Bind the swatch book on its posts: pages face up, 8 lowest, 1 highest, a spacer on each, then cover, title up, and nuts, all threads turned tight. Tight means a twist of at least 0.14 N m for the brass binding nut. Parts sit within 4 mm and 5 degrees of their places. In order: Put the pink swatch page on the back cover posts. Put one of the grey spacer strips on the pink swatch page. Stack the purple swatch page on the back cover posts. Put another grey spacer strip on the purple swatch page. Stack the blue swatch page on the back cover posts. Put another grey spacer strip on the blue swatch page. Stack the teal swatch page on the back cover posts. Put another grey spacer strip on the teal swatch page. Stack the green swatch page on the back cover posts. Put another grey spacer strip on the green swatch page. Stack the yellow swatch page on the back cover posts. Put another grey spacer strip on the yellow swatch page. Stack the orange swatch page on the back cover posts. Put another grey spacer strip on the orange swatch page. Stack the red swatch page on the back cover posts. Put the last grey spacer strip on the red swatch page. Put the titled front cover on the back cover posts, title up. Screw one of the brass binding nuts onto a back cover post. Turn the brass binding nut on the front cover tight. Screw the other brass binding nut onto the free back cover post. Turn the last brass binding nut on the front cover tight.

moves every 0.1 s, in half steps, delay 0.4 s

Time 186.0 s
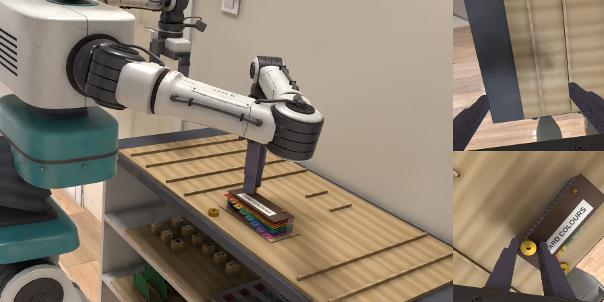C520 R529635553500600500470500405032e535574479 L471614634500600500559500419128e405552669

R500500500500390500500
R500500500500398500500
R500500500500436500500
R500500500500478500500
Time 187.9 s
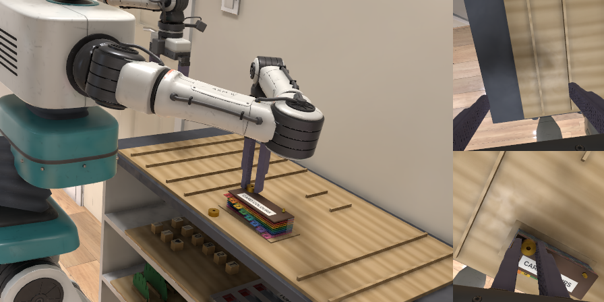C520 R529635553500600500578500437023e535573479 L471614634500600500559500419128e405552669

R500500500500612500500e500500500
R500500500500612500500
R500500500500610500500
R500500500500610500500
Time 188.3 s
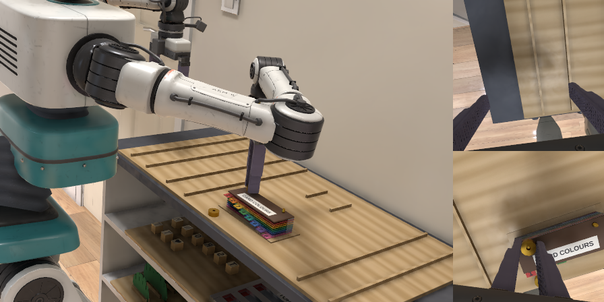C520 R529635553500600500505500400023e535574479 L471614634500600500559500419128e405552669

R500500500500612500500
R500500500500612500500e501498504
R500500500499610502500
R500500500500610500500
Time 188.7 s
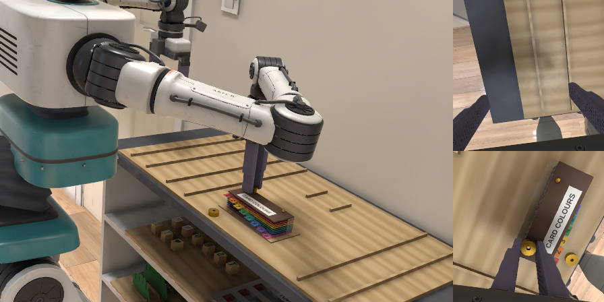C520 R529635553500600500429500430023e535574479 L471614634500600500559500419128e405552669

R500500500500612500500
R500500500500612500500
R500500500500612500500
R500500500500610500500e501498498
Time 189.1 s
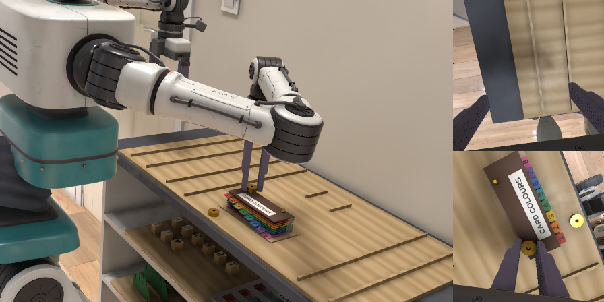C520 R529635553500600500400500507023e535575479 L471614634500600500559500419128e405552669

R500500500500610500500
R500500500500612500500
R500500500500612500500
R500500500500612500500
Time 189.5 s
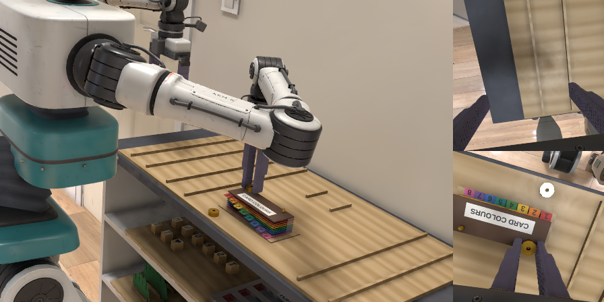C520 R529635553500600500439500579023e535577479 L471614634500600500559500419128e405552669

R500500500500610500500
R500500500500610500500e499504496
R500500500500612500500
R500500500500586500500
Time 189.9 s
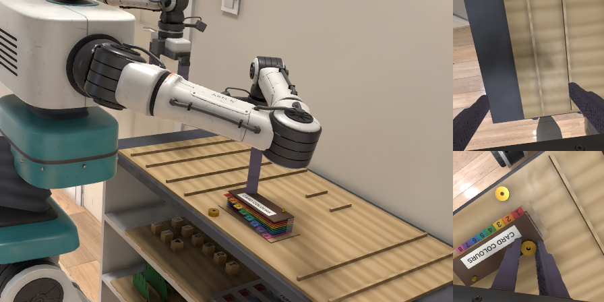C520 R529635553500600500519500598023e535577479 L471614634500600500559500419128e405552669

R500500500500540500500
R500500500500510500500
hold
hold
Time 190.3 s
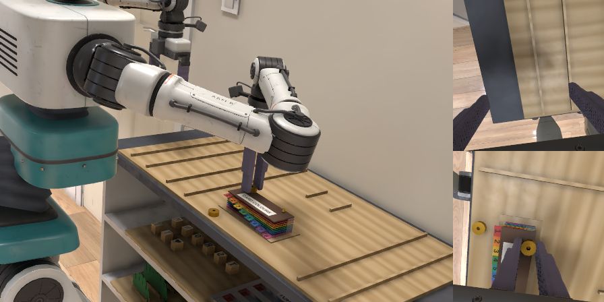C520 R529635553500600500586500551023e535579480 L471614634500600500559500419128e405552669

R500500500500500500510
R500500500500500500509
hold
hold
R500500500500474500500
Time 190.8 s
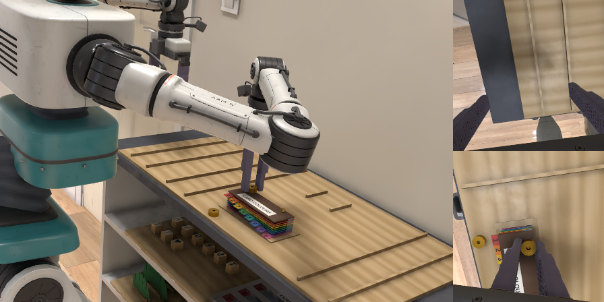C520 R529635553500600500594500535023e535579480 L471614634500600500559500419128e405552669

R500500500500430500500
R500500500500400500500e502490501
R500500500500390500500
R500500500500388500500
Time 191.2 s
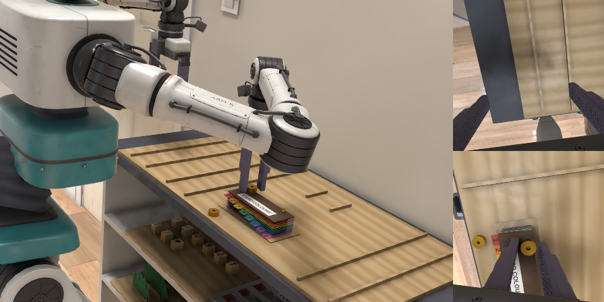C520 R529635553500600500594500535032e535579480 L471614634500600500559500419128e405552669

R500500500500390500500
R500500500500390500500
R500500500500388500500e502490494
R500500500500388500500
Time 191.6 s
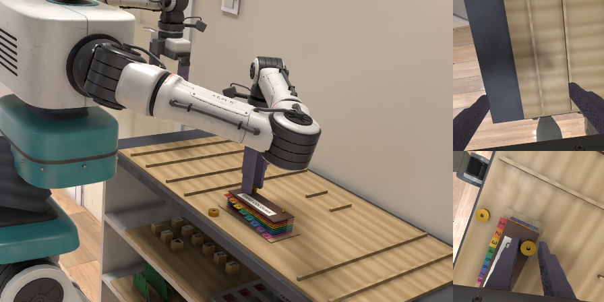C520 R529635554500600500552500585032e535578479 L471614634500600500559500419128e405552669

R500500500500390500500
R500500500500390500500
R500500500500390500500
R500500500500388500500e501492496
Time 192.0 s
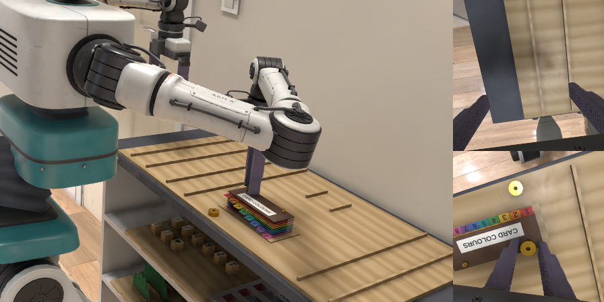C520 R529635553500600500471500596032e535577479 L471614634500600500559500419128e405552669

R500500500500388500500
R500498500500390500500
R500500500500390500500
R500500500500388500500
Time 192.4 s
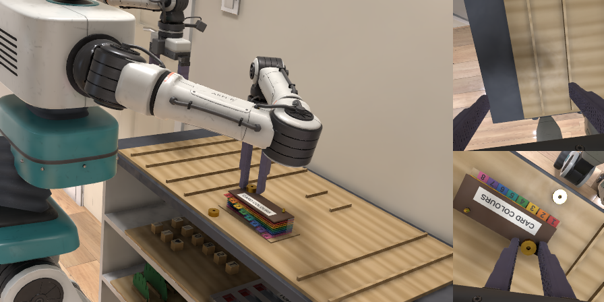C520 R529635554500600500409500542032e535576479 L471614634500600500559500419128e405552669

R500500500500388500500e501490502
R500500500500390500500
R500500500501390498500
R500502500500388500500
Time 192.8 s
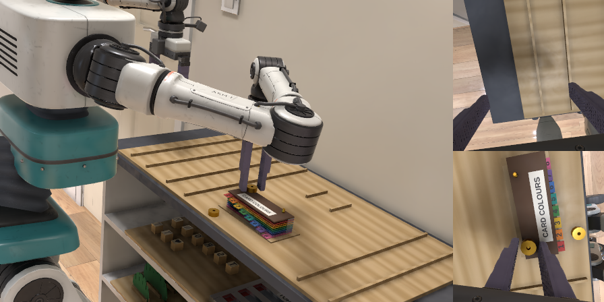C520 R529635554500600500408500460032e535575479 L471614634500600500559500419128e405552669

R500500500500388500500
R500500500500390500500
R500500500502390501500e501488498
R500500500500390500500
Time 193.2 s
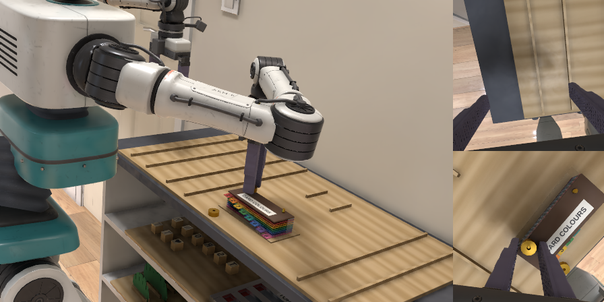C520 R529635554500600500469500405032e535574479 L471614634500600500559500419128e405552669

R500498500500388500500
R500500500500414500500
R500500500500460500500
hold
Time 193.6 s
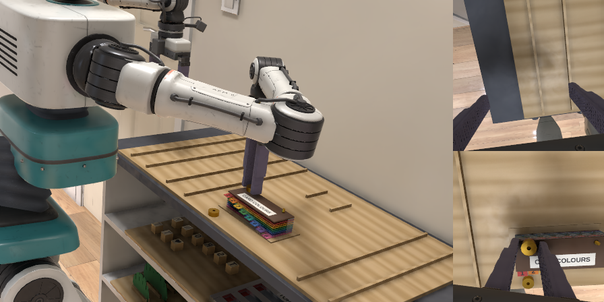C520 R529635554500600500551500414032e535573479 L471614634500600500559500419128e405552669

hold
hold
R500500500500500500488
hold
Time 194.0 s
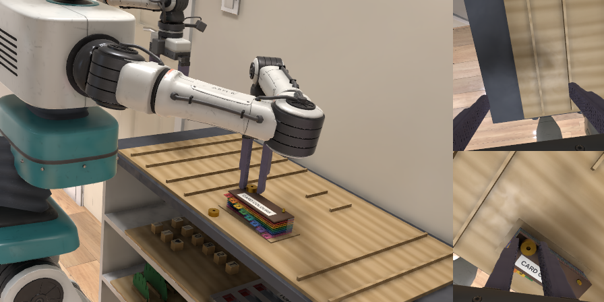C520 R529635553500600500591500458032e536572479 L471614634500600500559500419128e405552669

hold
hold
R500500500500526500500
R500500500502570501500
R500500500500600500496
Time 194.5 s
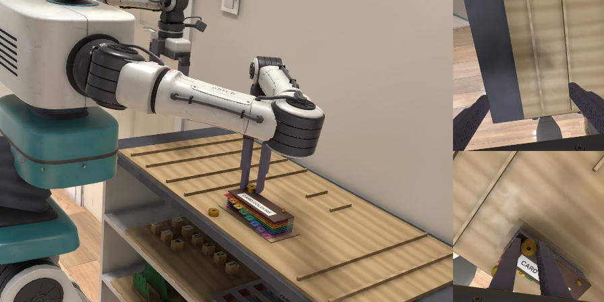C520 R529635553500600500591500458023e536572479 L471614634500600500559500419128e405552669

R500500500500610500500
R500500500500610500500e500498500
R500500500500610500500
R500500500500612500500
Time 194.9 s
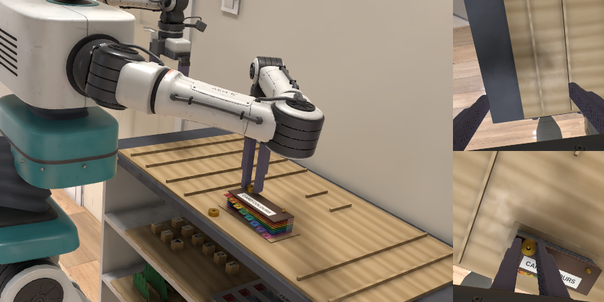C520 R529635553500600500571500430023e535573479 L471614634500600500559500419128e405552669

R500500500500612500500
R500500500500610500500
R500500500500610500500
R500500500500612500500e500500500
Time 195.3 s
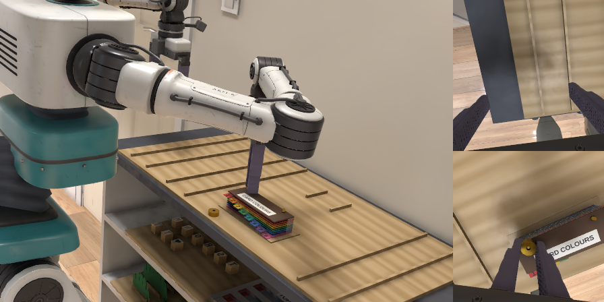C520 R529635554500600500495500400023e535573479 L471614634500600500559500419128e405552669

R500500500500612500500
R500500500500612500500
R500500500500610500500
R500500500500610500500e500500500
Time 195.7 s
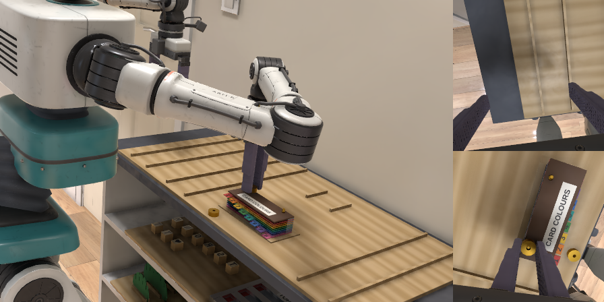C520 R529635553500600500422500437023e535575479 L471614634500600500559500419128e405552669

R500500500500612500500
R500500500500612500500
R500500500500610500500
R500500500500610500500
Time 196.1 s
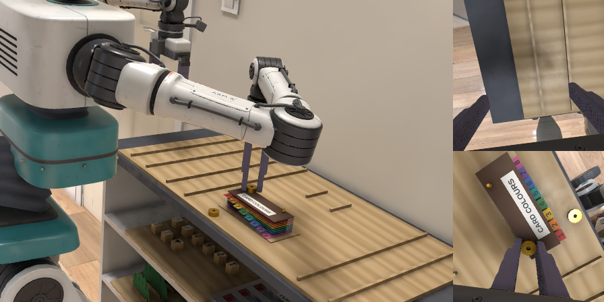C520 R529635553500600500401500517023e535576479 L471614634500600500559500419128e405552669

R500500500500612500500e501500498
R500500500500612500500
R500500500500612500500
R500500500500610500500
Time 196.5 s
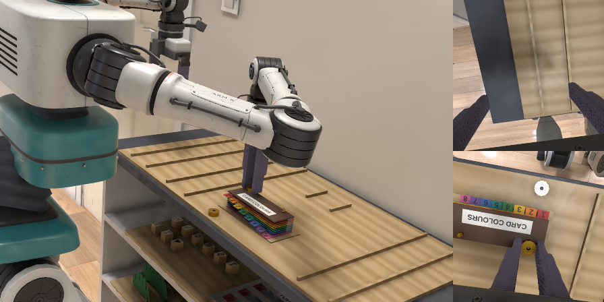C520 R529635554500600500447500585023e535577479 L471614634500600500559500419128e405552669

R500500500500610500500
R500500500500612500500e499504496
R500500500500612500500
R500500500500586500500
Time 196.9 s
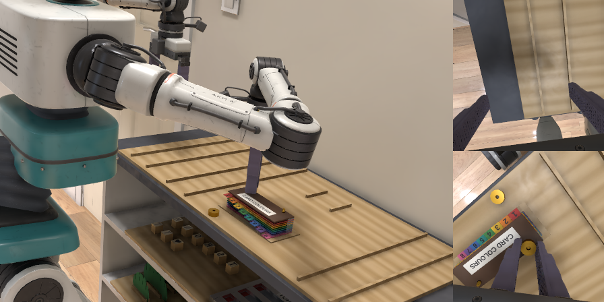C520 R529635554500600500529500596023e535577479 L471614634500600500559500419128e405552669

R500500500500540500500
hold
hold
R500500500500500500510
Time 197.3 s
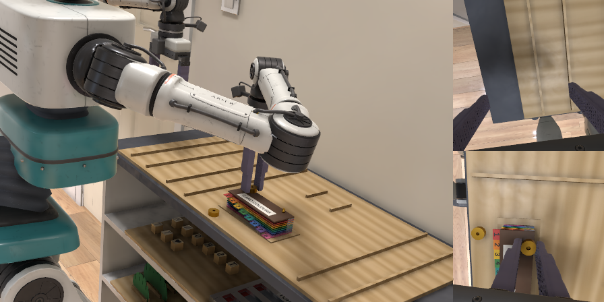C520 R529635554500600500590500544023e535579480 L471614634500600500559500419128e405552669

R500500500500500500509
hold
hold
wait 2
R500500500500494500500
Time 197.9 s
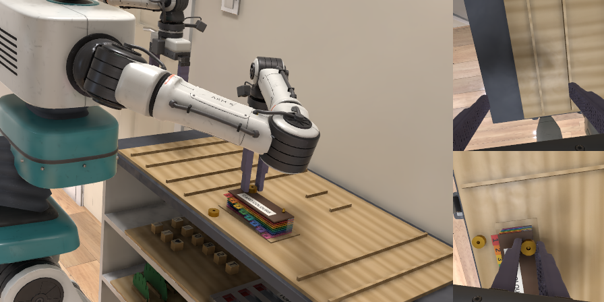C520 R529635554500600500594500535023e535579480 L471614634500600500559500419128e405552669

R500500500500456500500
R500500500500418500500
R500500500500400500500e502492494
R500500500500398500500
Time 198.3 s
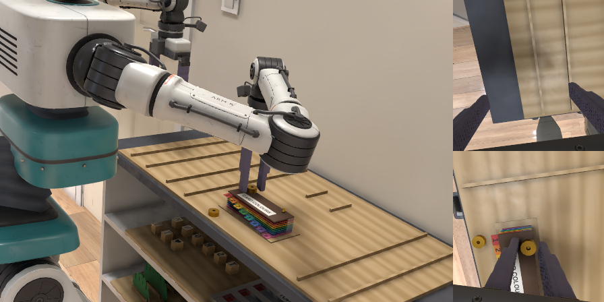C520 R529635554500600500593500536032e535579480 L471614634500600500559500419128e405552669

R500500500500398500500
R500500500500396500500
R500500500500396500500
R500500500500398500500e502488501
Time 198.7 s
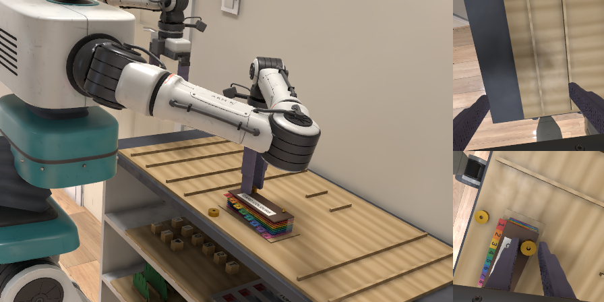C520 R529635553500600500556500583032e535578479 L471614634500600500559500419128e405552669

R501500498500398500500
R500500500500398500500
R500500500500396500500
R500500500500396500500
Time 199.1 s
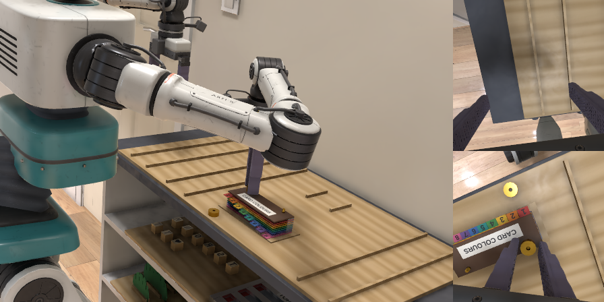C520 R529635554500600500481500598032e535578479 L471614634500600500559500419128e405552669

R500500500500398500500
R500500500500398500500
R500500500500396500500e501490502
R500500500500404500500
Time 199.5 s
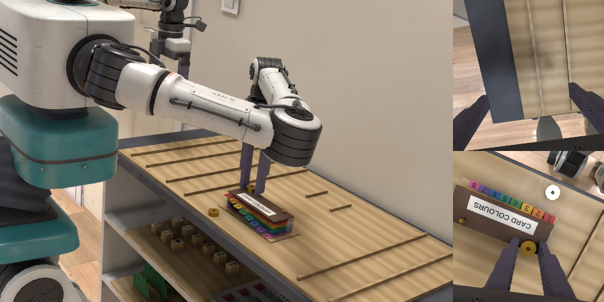C520 R529635554500600500417500556032e535576479 L471614634500600500559500419128e405552669

R500500500500442500500
R500500500500480500500
hold
hold
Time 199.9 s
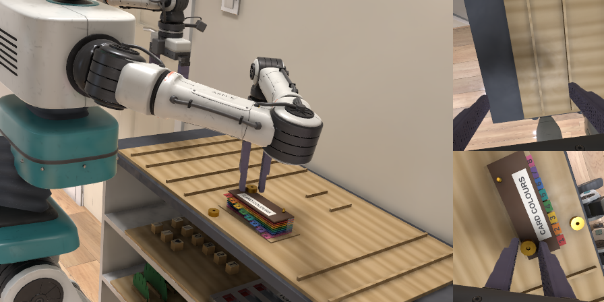C520 R529635553500600500402500482032e535575479 L471614634500600500559500419128e405552669

R500500500501500498486
hold
hold
hold
hold
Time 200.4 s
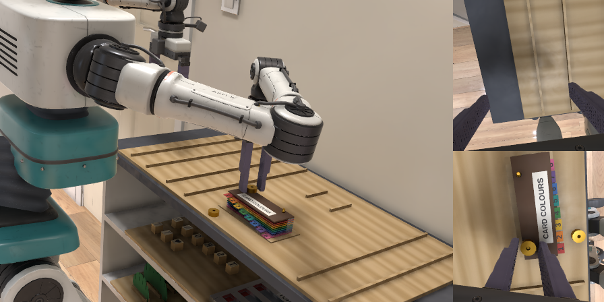C520 R529635553500600500406500465032e535575479 L471614634500600500559500419128e405552669

R500500500500500500492
R500500500500508500500
R500500500500550500500
R500500500500594500500
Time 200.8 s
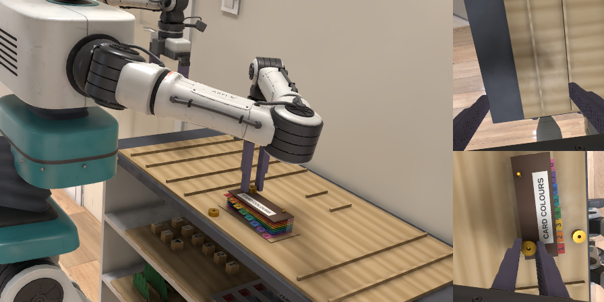C520 R529635553500600500406501465022e535575479 L471614634500600500559500419128e405552669

R500500500499612502500
R500500500499616502500e500500500
R500500500500616500500
R500500500500616500500
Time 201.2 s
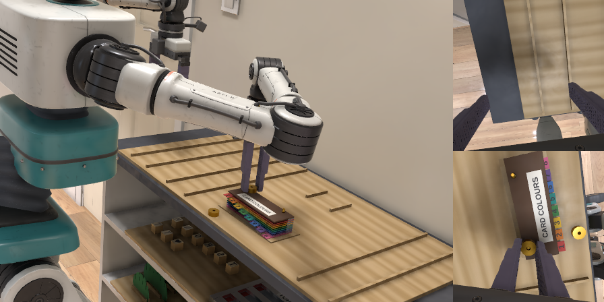C520 R529635553501600500402501481022e535575479 L471614634500600500559500419128e405552669

R500500500500616500500
R500500500500616500500
R500500500500616500500e501500498
R500500500500616500500
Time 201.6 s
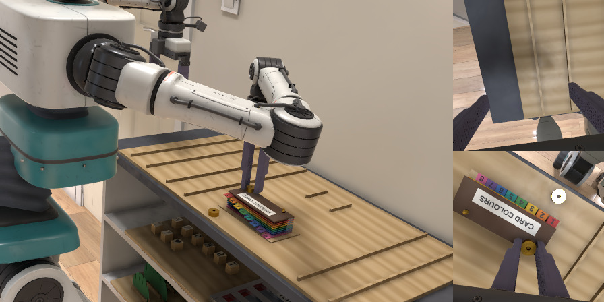C520 R529635553500600500422500562022e535576479 L471614634500600500559500419128e405552669

R500500500500616500500
R500500500500614500500
R500500500500602500500
R500500500500584500500
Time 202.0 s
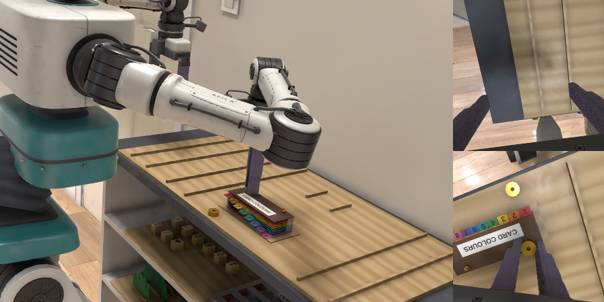C520 R529635554500600500498500600022e535577479 L471614634500600500559500419128e405553669

R500500500500564500500
R500500500500546500500
R500500500500526500500e501494498
hold
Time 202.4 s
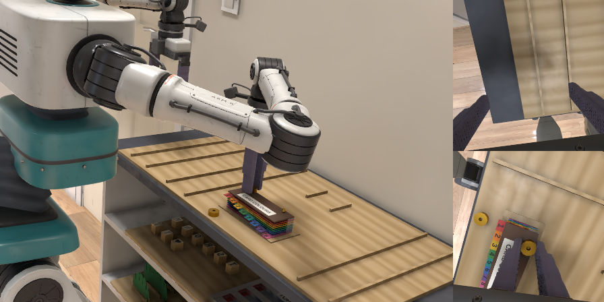C520 R529635554500600500573500569022e535579479 L471614634500600500559500419128e405553669

hold
R500500500500502500500
hold
R500500500500502500510
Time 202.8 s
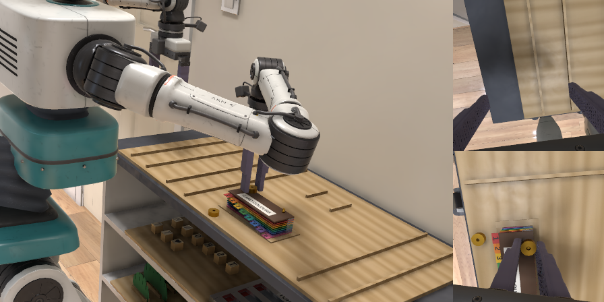C520 R529635554500600500592500539024e535579479 L471614634500600500559500419128e405552669

R500500500500502500509
hold
hold
hold
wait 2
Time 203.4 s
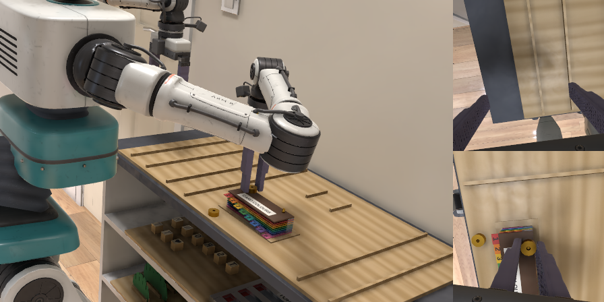C520 R529635554500600500592500539024e535579479 L471614634500600500559500419128e405552669

hold
R500490500
R499480498500494500500
R493476496500478500500
R488480493500458500500
R481490487500434500500
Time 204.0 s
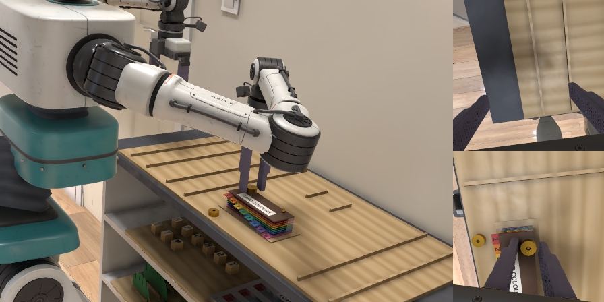C520 R529635554500600500592500538033e535579479 L471614634500600500559500419128e405552669

R476496483500416500500
R472500482500406500500
R471500484500404500500
R472500482500404500500
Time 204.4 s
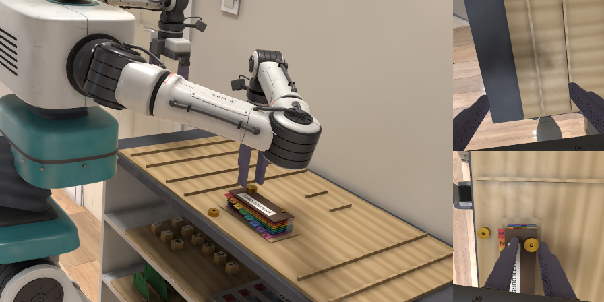C520 R527631553500600500585500553033e535577479 L471614634500600500559500419128e405552669

R472500482500402500500e497492489
R472502482498402499500e499490489
R472504482498404499500
R472516482499404502500
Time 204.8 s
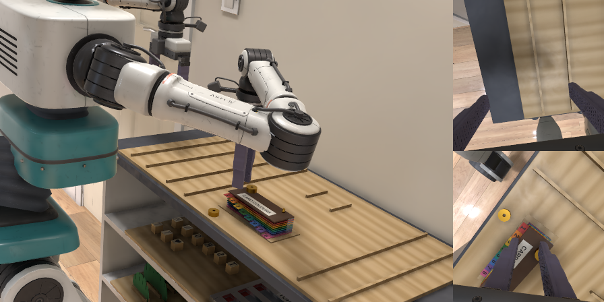C520 R522630549500600500532500595033e534577476 L471614634500600500559500419128e405552669

R472528482499406502500
R476538483500414500500
R479540486500426500500
R486530492500454500500
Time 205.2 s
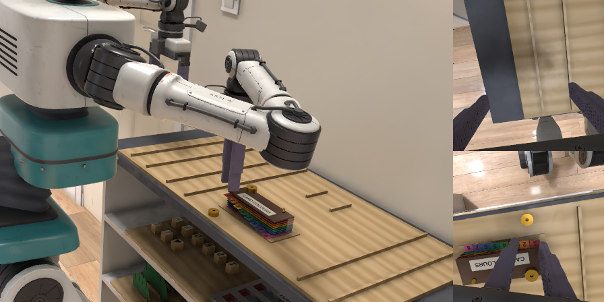C520 R515631545501600500459500591033e533575473 L471614634500600500559500419128e405552669

R493516496500480500500
R498506499500494500500
R500502500500498500500
hold
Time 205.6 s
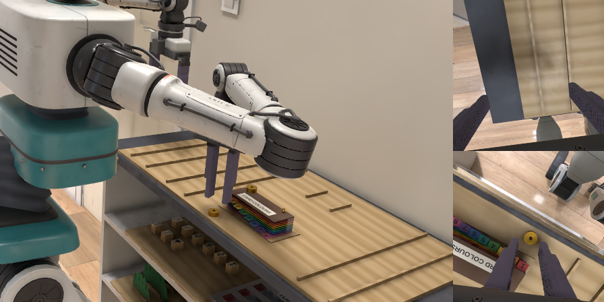C520 R510638541500600500412500548033e532578470 L471614634500600500559500419128e405552669

hold
hold
R500508500
R500516500
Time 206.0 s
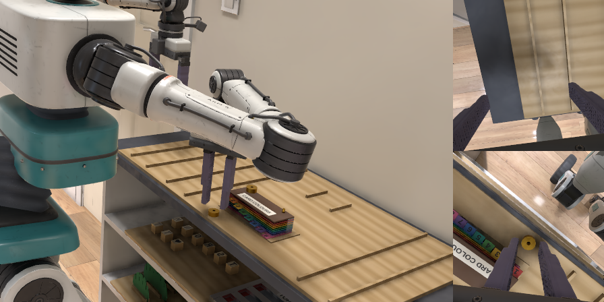C520 R509641541500600500408500539033e531579469 L471614634500600500559500419128e405552669

R501520498
R501518498
R498514499
R499510502
hold
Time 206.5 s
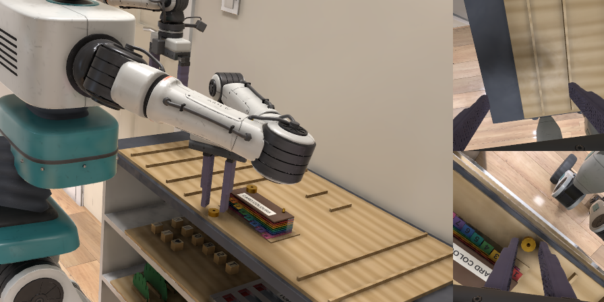C520 R509643541500600500408500539033e531580469 L471614634500600500559500419128e405552669

hold
hold
R500500500500500500486
hold
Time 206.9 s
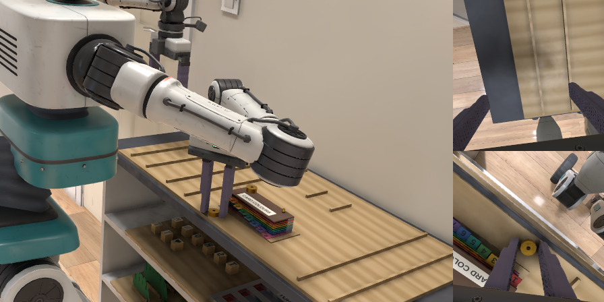C520 R509646541500600500408500539033e531581469 L471614634500600500559500419128e405552669

hold
hold
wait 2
R501492498500498500494
R502478499500494500500
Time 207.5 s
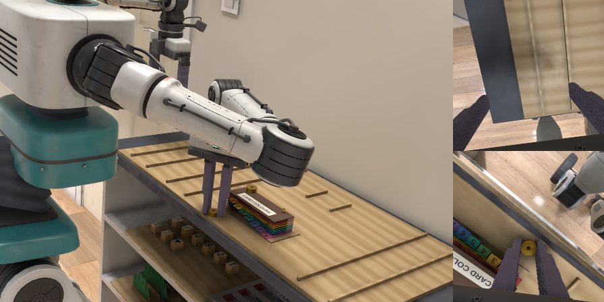C520 R509646541500600500408500539022e531581469 L471614634500600500559500419128e405552669

R511456497500474500500
R522434494498446499500
R531434492498426499500
R537456491500412500500e498468485
R540480490500404500500
R540494490500402500500
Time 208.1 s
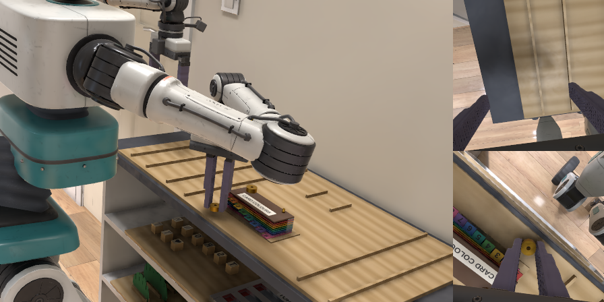C520 R510641540500600500405500531022e531579468 L471614634500600500559500419128e405552669

R540498490500402500500
R540500488500402500500
R540500488501402498500
R540500490501402498500
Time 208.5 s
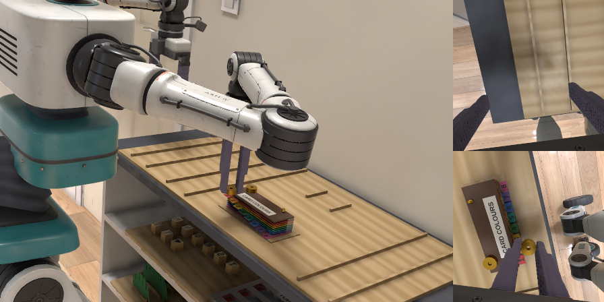C520 R518630538500600500405500467022e531573465 L471614634500600500559500419128e405552669

R542500490500402500500
R542500489500402500500
R540500488500402500500e496492491
R540500490501402498500e498488493
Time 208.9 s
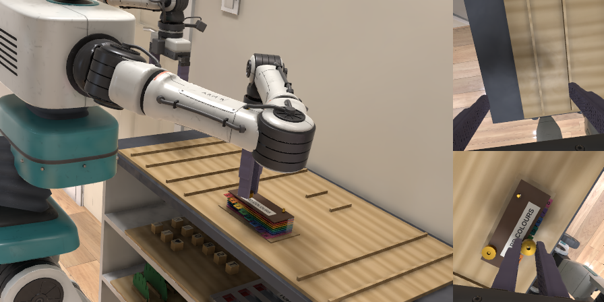C520 R527630536500600500452500412022e529572461 L471614634500600500559500419128e405552669

R539500492501404498500
R538502489500406500500
R532504490500422500500
R520508493500448500500
